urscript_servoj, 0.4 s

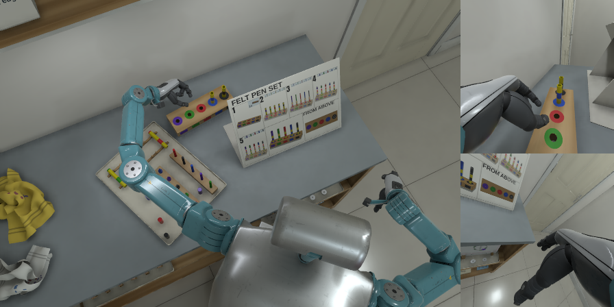R joints 68 43 -39 140 49 -114 64, 463 -193 137, 0 1 -100, 100 0 0, 96, tips 15 -12 123, 21 106 124, 4 106 125. L joints 56 78 -39 57 133 -62 -25, 546 559 101, 14 -60 -79, -99 -8 -11, 12, tips 15 -28 124, 16 -66 125, 6 -44 74. Torso joints 179. Base. Camera -74 121 1384, 35 15 -93, 40 -92 0
servoj([1.1785, 0.7581, -0.6807, 2.4400, 0.8523, -1.9813, 1.1144]) # right
rq_move(0) # right
set_thumb([0.015, -0.012, 0.123]) # right
set_index([0.021, 0.106, 0.124]) # right
set_middle([0.004, 0.106, 0.125]) # right
servoj([0.9711, 1.3669, -0.6761, 0.9869, 2.3152, -1.0802, -0.4390]) # left
rq_move(223) # left
set_thumb([0.015, -0.028, 0.124]) # left
set_index([0.016, -0.066, 0.125]) # left
set_middle([0.006, -0.044, 0.074]) # left
set_torso([0.179])
set_base([0.000, 0.000, 0.0000])

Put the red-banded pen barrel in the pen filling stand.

servoj([0.8075, 1.6307, -0.7186, 1.2460, 2.4109, -0.9108, -0.6204]) # left
set_thumb([0.016, -0.027, 0.124]) # left
